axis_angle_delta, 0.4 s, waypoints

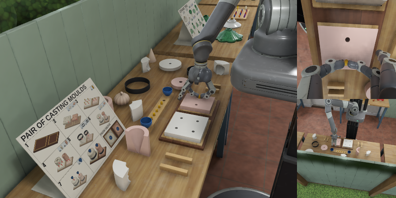R 384 -219 867, 0 0 -100, 99 11 0, 7, tips 0 -17 158, 30 95 177, 0 13 160, -30 95 176. Base. Camera 1 896 1619, 44 -72 -54, -87 -49 -7

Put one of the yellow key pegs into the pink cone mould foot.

position: 0.0 0.0 -0.2; rotation: -0.43 -0.52 0.74 0.1; gripper: 0.0; thumb: 0.0 0.4 -0.2; index: 0.0 0.0 0.0; middle: 0.0 -0.7 -0.3; ring: 0.0 0.0 0.0
